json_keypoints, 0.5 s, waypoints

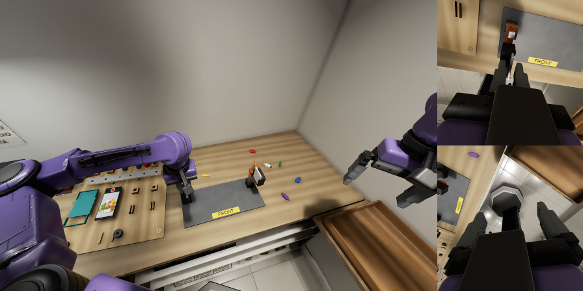R 407 -288 357, 0 0 -100, -34 -94 0, 94. L 395 204 194, 5 2 -100, 49 -87 1, 18. Base. Camera 131 19 683, 71 17 -69, 23 -97 0
{"right": {"points": [406.3, -288.1, 477.1, 426.1, -234.7, 357.1, 387.3, -341.8, 357.1]}, "left": {"points": [389.7, 201.9, 314.3, 404.4, 187.8, 194.5, 386.0, 220.7, 194.3]}, "base": [0.0, 0.0, 0.000]}

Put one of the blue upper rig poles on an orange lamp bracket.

{"right": {"points": [406.2, -288.3, 477.0, 426.1, -234.9, 357.0, 387.3, -342.1, 357.0]}, "left": {"points": [428.0, 285.8, 329.6, 448.7, 260.1, 209.9, 417.6, 315.7, 209.6]}}
